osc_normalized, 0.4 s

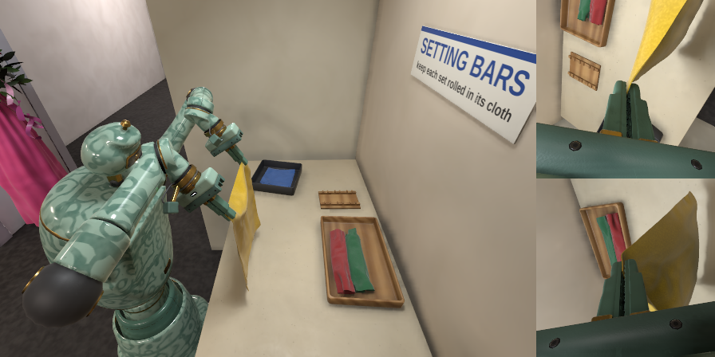R 469 -124 341, 61 0 -79, -79 1 -61, 2. L 469 131 338, 53 1 -85, -85 0 -53, 2. Base. Camera 617 -607 786, -8 82 -57, 100 5 -5

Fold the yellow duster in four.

[0.000, 0.000, 0.000, 0.000, 0.000, 0.000, 1.00, 0.000, 0.000, 0.000, 0.000, 0.000, 0.000, 1.00, 0.000, 0.000, 0.000]
